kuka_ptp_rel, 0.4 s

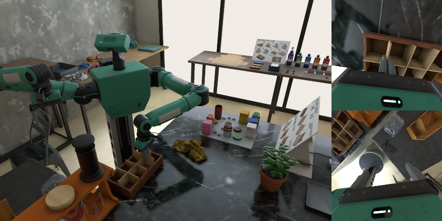R joints 6 114 21 117 -55 102 -147, 384 -429 355, 0 0 -100, 0 -100 0, 110. L joints 91 11 -95 97 -89 85 -65, 516 -62 73, 0 0 -100, 49 -87 -1, 3. Torso joints 668. Base. Camera 1383 -400 863, -77 41 -49, 49 87 -3

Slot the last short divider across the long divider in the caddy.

L: PTP_REL {A1 -1.32, A2 -0.13, A3 -1.07, A4 -0.23, A5 -1.42, A6 -1.16, A7 0.04}
L: GRIP(0.0)
